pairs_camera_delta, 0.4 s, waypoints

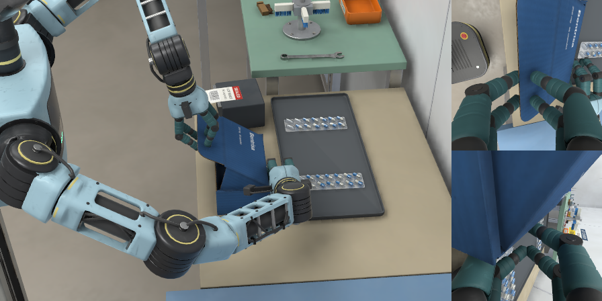R 120 51 1678, -7 -24 97, -7 -97 -24, 0, tips 18 -4 131, 19 7 131, -19 5 131, -19 -6 131. L -53 -28 1616, 27 74 61, 96 -23 -14, 8, tips 19 12 131, 19 -13 131, -19 -13 131, -19 12 131. Base. Camera 1961, -3 -78 -63

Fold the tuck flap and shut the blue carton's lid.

R: position x=-1 y=+0 z=+0 thumb thumb_x=+0 thumb_y=+11 thumb_z=-5 index index_x=+0 index_y=-17 index_z=-8 middle middle_x=+0 middle_y=-16 middle_z=-8 ring ring_x=+0 ring_y=+16 ring_z=-8 | L: position x=+0 y=+20 z=+16 rotation rx=+0.4 ry=+14.8 rz=-18.4 grip=-3 thumb thumb_x=+0 thumb_y=+0 thumb_z=+0 index index_x=+0 index_y=+3 index_z=-1 middle middle_x=+0 middle_y=+2 middle_z=-1 ring ring_x=+0 ring_y=+0 ring_z=+0 | base forward=+0 left=+0 turn_left=+0.0
